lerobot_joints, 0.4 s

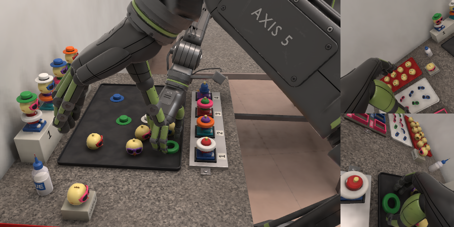R joints 89 28 -114 103 65 -31 28, 451 2 30, -1 0 -100, 49 87 0, 52, tips 15 13 124, 24 80 125, 6 80 126, -10 40 66, -21 39 60. L joints 87 64 -60 108 72 -89 40, 498 308 302, 0 0 -100, -100 0 0, 96, tips 15 12 123, 21 -106 124, 4 -106 125, -13 -107 122, -28 -104 102. Torso joints 403. Base. Camera 398 653 530, 7 -84 -54, -100 -8 0
{"right_j1.pos": 88.9, "right_j2.pos": 27.9, "right_j3.pos": -114.2, "right_j4.pos": 102.5, "right_j5.pos": 65.5, "right_j6.pos": -31.4, "right_j7.pos": 28.1, "right_grip.pos": 54, "right_thumb_x.pos": 15.1, "right_thumb_y.pos": 13.0, "right_thumb_z.pos": 124.1, "right_index_x.pos": 23.9, "right_index_y.pos": 80.3, "right_index_z.pos": 125.4, "right_middle_x.pos": 6.2, "right_middle_y.pos": 80.2, "right_middle_z.pos": 125.5, "right_ring_x.pos": -9.8, "right_ring_y.pos": 40.2, "right_ring_z.pos": 65.7, "right_little_x.pos": -21.5, "right_little_y.pos": 39.3, "right_little_z.pos": 59.8, "left_j1.pos": 87.4, "left_j2.pos": 63.7, "left_j3.pos": -59.9, "left_j4.pos": 108.1, "left_j5.pos": 72.4, "left_j6.pos": -89.3, "left_j7.pos": 40.0, "left_grip.pos": 100, "left_thumb_x.pos": 15.0, "left_thumb_y.pos": 12.0, "left_thumb_z.pos": 123.1, "left_index_x.pos": 21.1, "left_index_y.pos": -105.6, "left_index_z.pos": 124.2, "left_middle_x.pos": 4.0, "left_middle_y.pos": -106.2, "left_middle_z.pos": 125.3, "left_ring_x.pos": -12.6, "left_ring_y.pos": -106.9, "left_ring_z.pos": 121.5, "left_little_x.pos": -28.1, "left_little_y.pos": -104.4, "left_little_z.pos": 102.2, "t1.pos": 403.2, "forward.pos": 0.0, "left.pos": 0.0, "turn_left.pos": 0.0}

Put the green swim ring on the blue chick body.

{"right_j1.pos": 88.2, "right_j2.pos": 27.4, "right_j3.pos": -115.3, "right_j4.pos": 101.7, "right_j5.pos": 63.9, "right_j6.pos": -30.1, "right_j7.pos": 29.1, "right_grip.pos": 43, "right_thumb_x.pos": 15.1, "right_thumb_y.pos": 18.0, "right_thumb_z.pos": 124.1, "right_index_x.pos": 23.9, "right_index_y.pos": 73.2, "right_index_z.pos": 125.4, "right_middle_x.pos": 6.2, "right_middle_y.pos": 73.2, "right_middle_z.pos": 125.5, "right_ring_x.pos": -9.8, "right_ring_y.pos": 40.2, "right_ring_z.pos": 65.9, "right_little_x.pos": -20.9, "right_little_y.pos": 39.5, "right_little_z.pos": 59.4, "left_j1.pos": 87.6, "left_j2.pos": 63.6, "left_j3.pos": -59.8, "left_j4.pos": 108.0, "left_j5.pos": 72.5, "left_j6.pos": -89.4, "left_j7.pos": 40.0, "left_grip.pos": 100, "left_thumb_x.pos": 15.0, "left_thumb_y.pos": 11.9, "left_thumb_z.pos": 123.1, "left_index_x.pos": 21.1, "left_index_y.pos": -105.6, "left_index_z.pos": 124.2, "left_middle_x.pos": 4.0, "left_middle_y.pos": -106.2, "left_middle_z.pos": 125.3, "left_ring_x.pos": -12.6, "left_ring_y.pos": -106.9, "left_ring_z.pos": 121.5, "left_little_x.pos": -28.1, "left_little_y.pos": -104.4, "left_little_z.pos": 102.2, "t1.pos": 402.3, "forward.pos": 0.0, "left.pos": -0.1, "turn_left.pos": 0.0}
